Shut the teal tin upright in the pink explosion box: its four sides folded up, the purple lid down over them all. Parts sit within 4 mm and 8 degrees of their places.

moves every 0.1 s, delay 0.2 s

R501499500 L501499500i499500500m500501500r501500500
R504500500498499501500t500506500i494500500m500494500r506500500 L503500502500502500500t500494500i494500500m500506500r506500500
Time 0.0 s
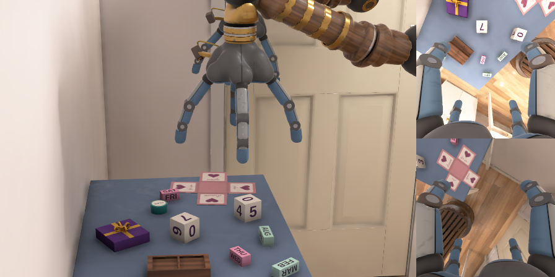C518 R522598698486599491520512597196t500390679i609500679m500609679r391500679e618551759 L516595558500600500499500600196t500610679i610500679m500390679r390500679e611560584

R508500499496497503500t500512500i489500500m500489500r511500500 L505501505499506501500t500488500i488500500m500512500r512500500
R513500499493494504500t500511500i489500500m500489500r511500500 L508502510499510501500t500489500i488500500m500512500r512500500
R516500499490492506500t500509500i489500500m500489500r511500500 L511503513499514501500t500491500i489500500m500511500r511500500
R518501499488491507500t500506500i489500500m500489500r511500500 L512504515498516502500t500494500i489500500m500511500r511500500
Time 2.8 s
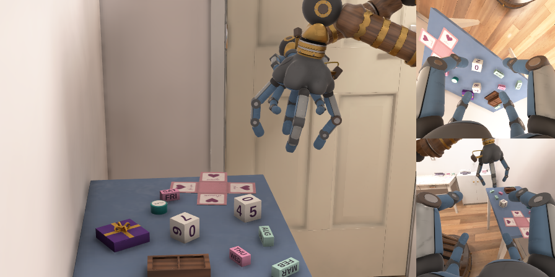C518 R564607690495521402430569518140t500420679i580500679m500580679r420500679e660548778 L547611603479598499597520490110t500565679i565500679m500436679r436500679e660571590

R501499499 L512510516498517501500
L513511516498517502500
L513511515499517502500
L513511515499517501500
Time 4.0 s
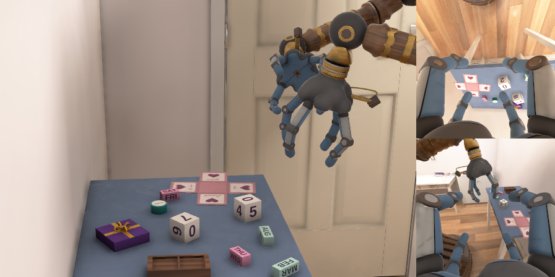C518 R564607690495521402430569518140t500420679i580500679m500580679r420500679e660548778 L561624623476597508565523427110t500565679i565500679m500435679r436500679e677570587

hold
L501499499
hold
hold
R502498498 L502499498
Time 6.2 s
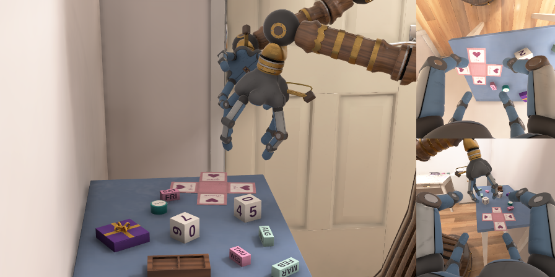C518 R526607703495521402430569518140t500420679i580500679m500580679r420500679e623548791 L523624636476597508565522427110t500565679i565500679m500435679r436500679e640570601

B527490500
B518493500
B508497500
hold
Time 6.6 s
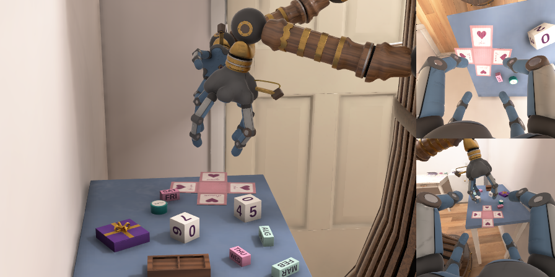C518 R510607709495521402430569518140t500420679i580500679m500580679r420500679e607548797 L507624642476597508565522427110t500565679i565500679m500435679r436500679e624570606

hold
hold
hold
hold
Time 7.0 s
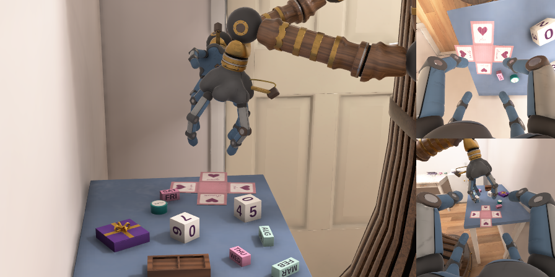C518 R509606710495521402430569518140t500420679i580500679m500580679r420500679e606548798 L506624642475597508565523427110t500565679i565500679m500435679r436500679e622570607

hold
hold
hold
L501508499500500498500
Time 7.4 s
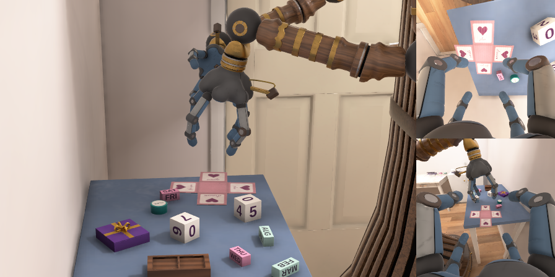C518 R508607710495521402430569518140t500420679i580500679m500580679r420500679e605548798 L505624643476597508565522427110t500565679i565500679m500435679r436500679e622570607

L500519500500500495500
L499530500500500492500
L499537500501501490500
L498538501501501489500
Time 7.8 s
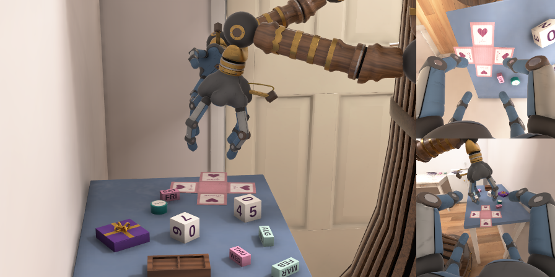C518 R509607710495521402430569518140t500420679i580500679m500580679r420500679e605548798 L506628643479597508565520427110t500565679i565500679m500435679r436500679e619570608

L499537501500500489500
L500530500500500492500
L501522500501500495500
L501516500
